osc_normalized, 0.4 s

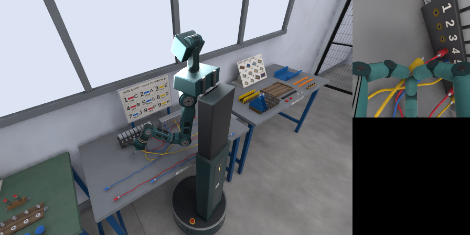R 382 255 79, 63 -3 -78, 34 -88 31, 7, tips 0 -12 136, 11 6 134, -10 6 136. Base. Camera -491 653 1030, 57 -55 -62, -73 -68 -8

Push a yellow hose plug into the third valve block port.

[0.363, -0.064, -0.123, -0.005, -0.027, -0.333, 1.00, 0.000, 0.007, -0.001, -0.014, -0.009, -0.008, 0.013, -0.010, -0.011, 0.000, 0.000, 0.000]
